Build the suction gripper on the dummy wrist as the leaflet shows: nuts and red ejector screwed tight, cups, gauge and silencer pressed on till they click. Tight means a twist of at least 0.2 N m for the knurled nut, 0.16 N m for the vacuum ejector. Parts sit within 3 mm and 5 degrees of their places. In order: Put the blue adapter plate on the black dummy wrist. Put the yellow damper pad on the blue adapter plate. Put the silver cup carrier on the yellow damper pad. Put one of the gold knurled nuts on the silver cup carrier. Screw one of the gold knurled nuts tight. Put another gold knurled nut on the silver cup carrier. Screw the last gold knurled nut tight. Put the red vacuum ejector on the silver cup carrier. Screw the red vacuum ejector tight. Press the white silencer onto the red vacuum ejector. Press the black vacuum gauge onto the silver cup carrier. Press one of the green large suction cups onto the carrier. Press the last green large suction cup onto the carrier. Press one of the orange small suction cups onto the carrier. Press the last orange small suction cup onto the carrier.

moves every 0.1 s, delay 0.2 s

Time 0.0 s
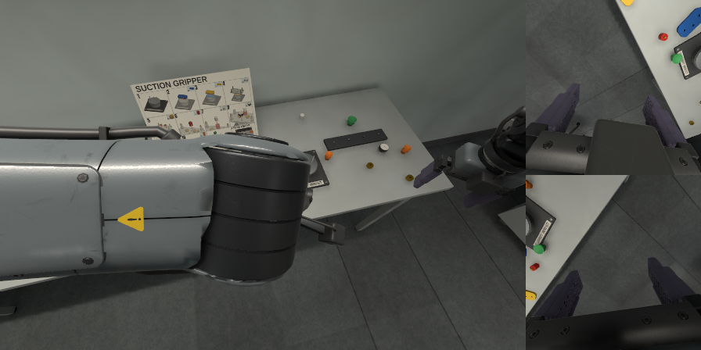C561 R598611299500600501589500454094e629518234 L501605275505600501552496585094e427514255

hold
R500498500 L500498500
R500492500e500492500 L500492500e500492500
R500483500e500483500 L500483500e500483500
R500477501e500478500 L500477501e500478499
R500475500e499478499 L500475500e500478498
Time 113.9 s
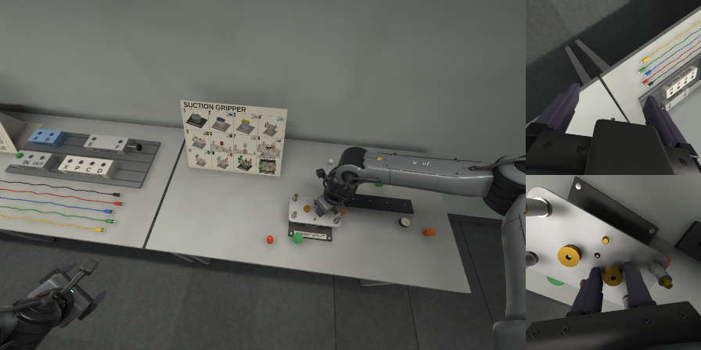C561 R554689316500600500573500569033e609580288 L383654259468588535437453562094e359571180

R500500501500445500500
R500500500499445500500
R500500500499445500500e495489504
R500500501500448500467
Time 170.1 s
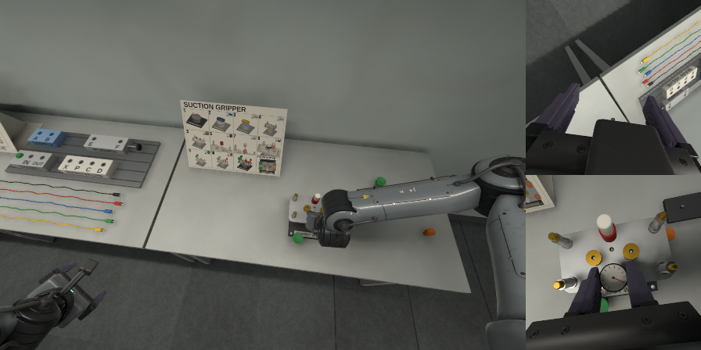C561 R545682310507587550599500486036e605585289 L383654259468588535437453562094e359571180

R500503500
R500503500
R500503500
hold
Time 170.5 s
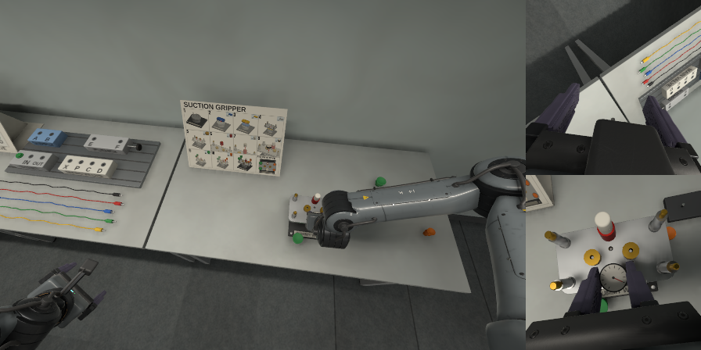C561 R545683310507587549599500486036e605586289 L383654259468588535437453562094e359571180

hold
hold
R500504500
R500508500
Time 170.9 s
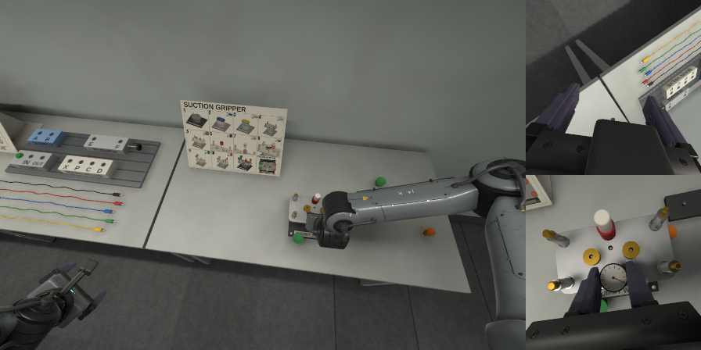C561 R545684310507587549599500486036e605586289 L383654259468588535437453562094e359571180

R500509500
R500511500
R500511500
hold
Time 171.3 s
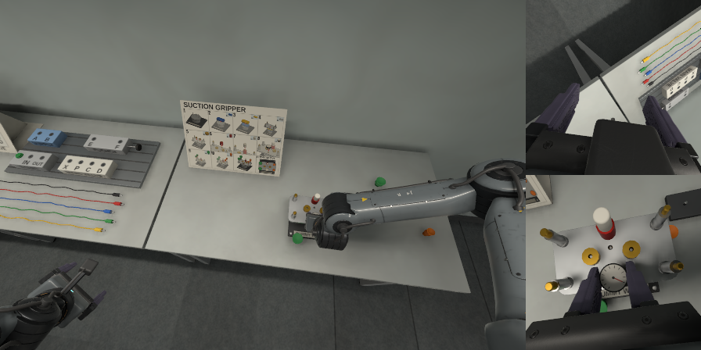C561 R545685310507586550599500487037e605587289 L383655259468588535437453562094e359571180

hold
hold
R500505499
R500502499
R500499500
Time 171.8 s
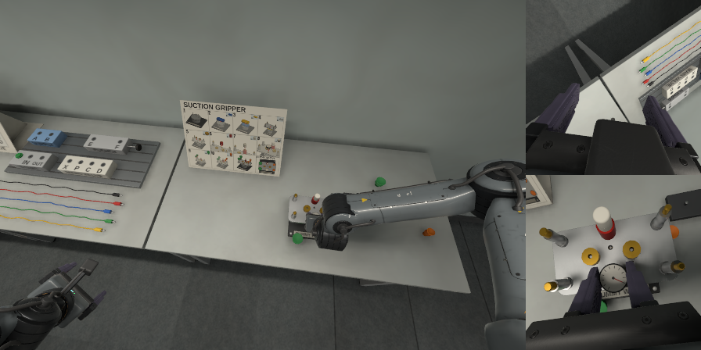C561 R545686310507586550599500487036e605587289 L383655259468588535437453562094e359571180

R500498500
hold
hold
R500497500500500500511
hold
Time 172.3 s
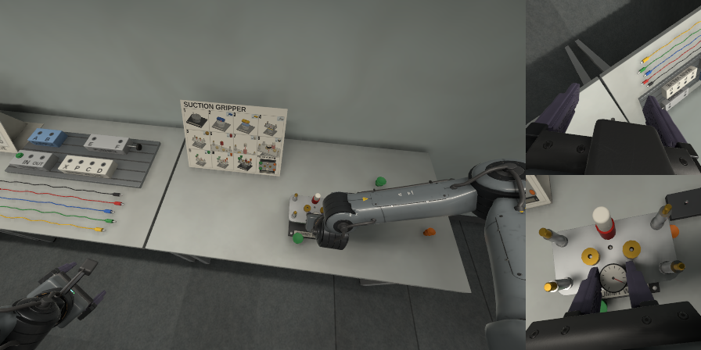C561 R545685310507587550599500486036e606587289 L383654259468588535437453562094e359571180

hold
R500499499
hold
hold
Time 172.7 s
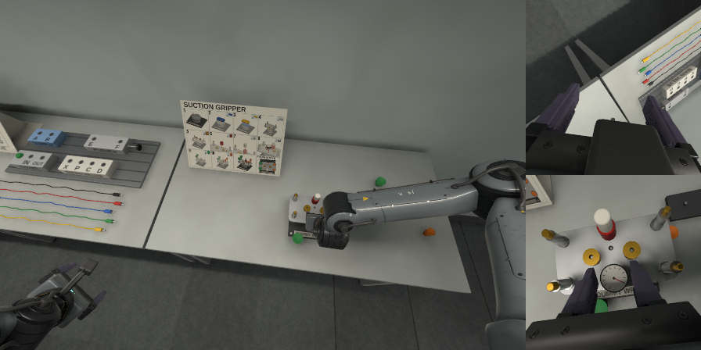C561 R545685310507587550599500486047e606587289 L383654259468588535437453562094e359571180

hold
hold
R500489500
R503478501500501500509
R514470507500503500500
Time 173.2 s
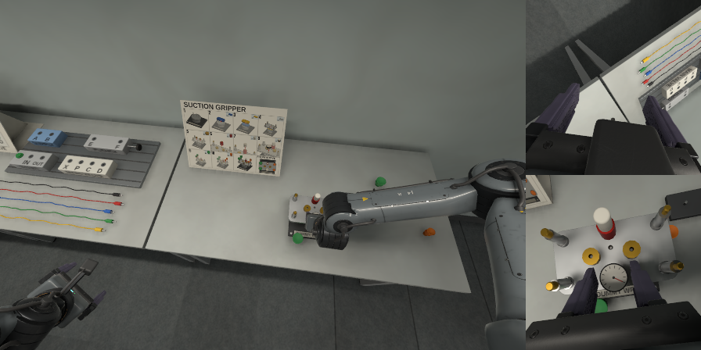C561 R545683310507587550599500486047e606586289 L383654259468588535437453562094e359571180

R528469514500506500500e524476489
R544477521501509499500
R553489525502511499500
R557498526502512500500
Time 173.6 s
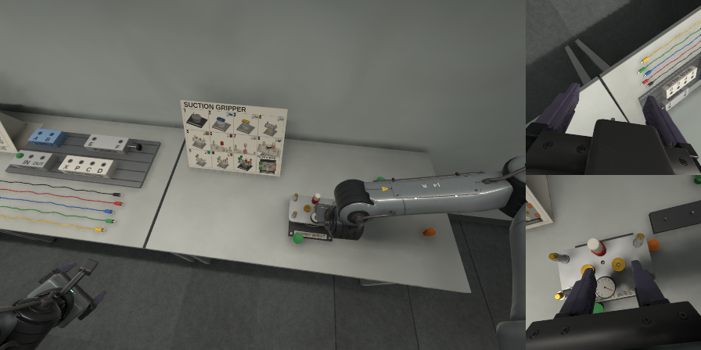C561 R554672314510586550598500480056e612580286 L383654259468588535437453562094e359572180

R558503527501513500500
R558507527501512499500
R556509527502512499500e517498480
R556513527502511499500e513498485
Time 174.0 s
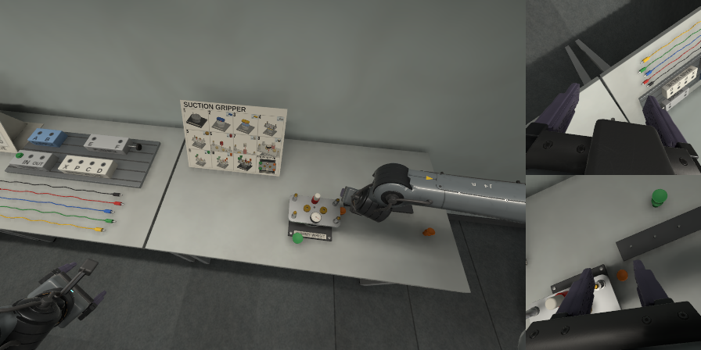C561 R582672327521585548592500460056e630576270 L383655259468588535437453562094e359572180

R555517528502511500500e507501490
R552522527502510499500e501504498
R548528527501509499500
R541535526501507500500
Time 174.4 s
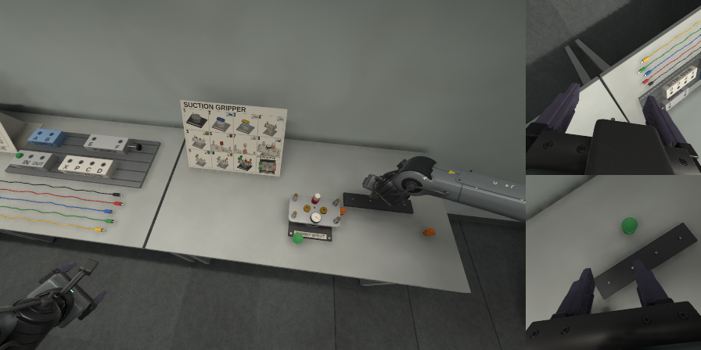C561 R604678337529584546585500447056e633576266 L383654259468588535437453562094e359571180

R534539524501505500500
R522534517501503500500
R511525511
R504515505
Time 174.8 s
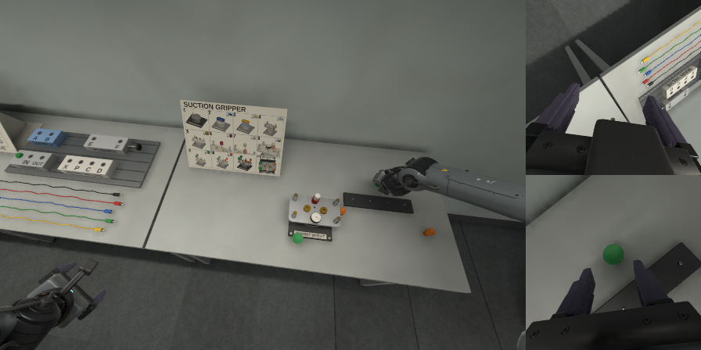C561 R621693348534583544579500439056e629581270 L383654259468588535437453562094e359571180

R501507502
hold
R499501500
hold
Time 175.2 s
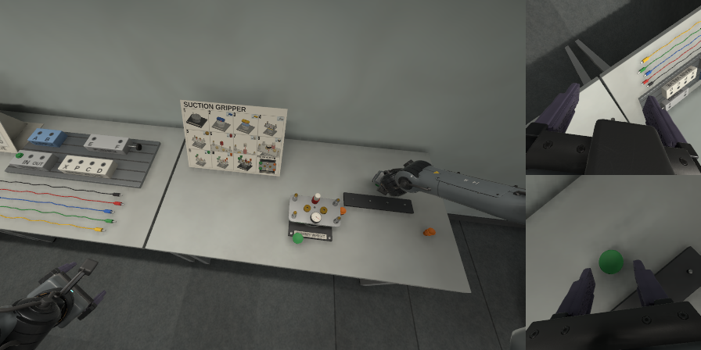C561 R623698350534583544579500438056e625585273 L383654259468588535437453562094e359571180

hold
R502508505
R504515510
R505518511
R506518510
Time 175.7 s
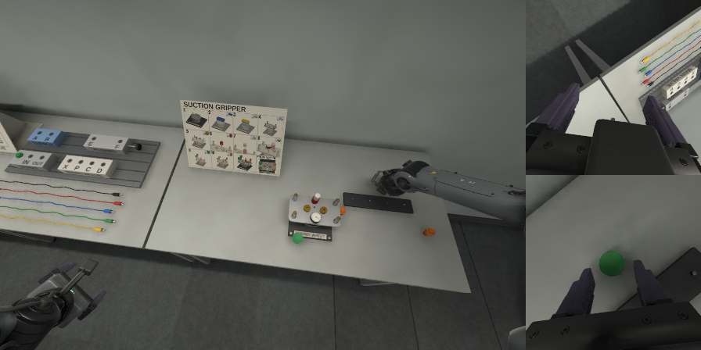C561 R624702352534583544579500438056e623588275 L383654259468588535437453562094e359571180

R506515507
R504509504
R502504502
hold
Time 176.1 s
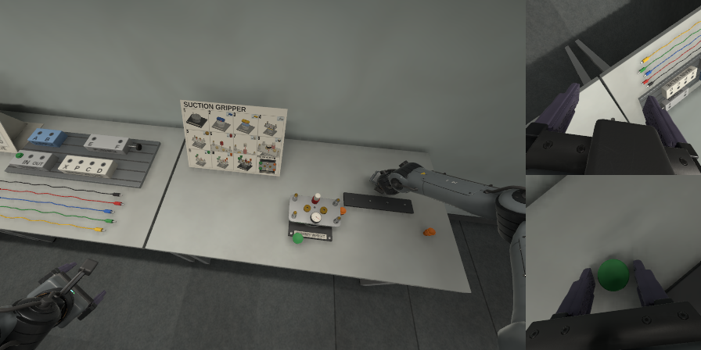C561 R626708355534583544579500438056e619592278 L383654259468588535437453562094e359571180

hold
R500500500500500500479
hold
hold
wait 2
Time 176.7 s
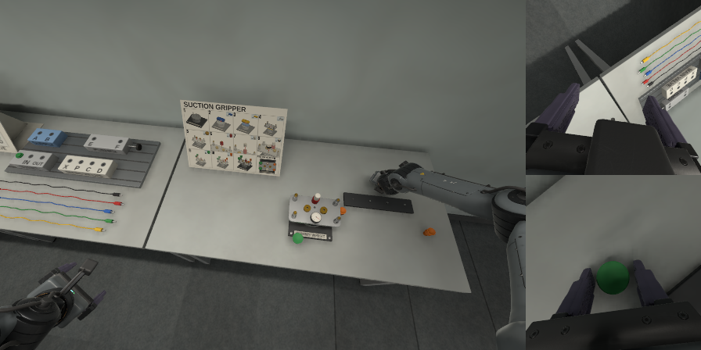C561 R627709356534583544579500438056e618593278 L383654259468588535437453562094e359571180

hold
hold
hold
hold
R496492495
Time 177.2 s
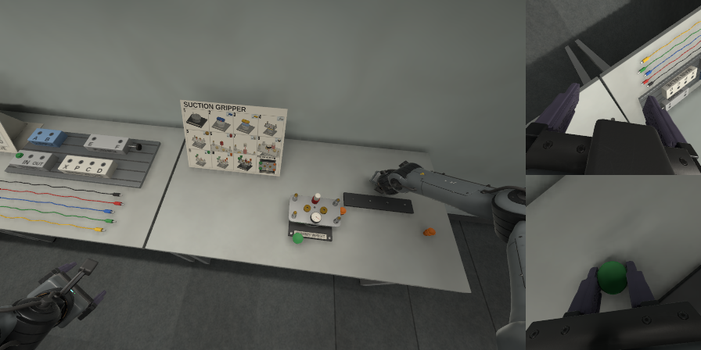C561 R627708356534583544579500438037e618593278 L383654259468588535437453562094e359571180

R492483491
R489475487e516480491
R484470484500499499500e517477490
R474466482500497499500
